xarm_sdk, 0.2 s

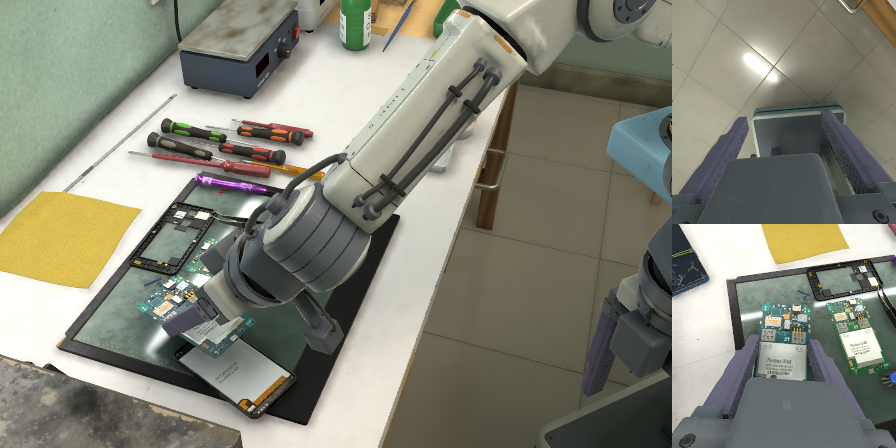R 888 -262 818, 31 -58 -75, -88 -47 0, 53. L 615 55 863, 0 0 -100, 0 -100 0, 80. Camera 977 269 1382, -32 -68 -66, -90 43 -1
right.set_servo_cartesian([887.7, -262.0, 817.6, 179.9, -41.5, -61.9])
right.set_gripper_position(567)
left.set_servo_cartesian([615.3, 54.7, 862.9, 180.0, 0.0, 0.0])
left.set_gripper_position(850)

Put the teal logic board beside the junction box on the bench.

right.set_servo_cartesian([908.9, -325.5, 825.2, 180.3, -41.9, -54.5])
right.set_gripper_position(546)
left.set_servo_cartesian([615.2, 54.7, 862.7, 180.0, 0.0, 0.0])
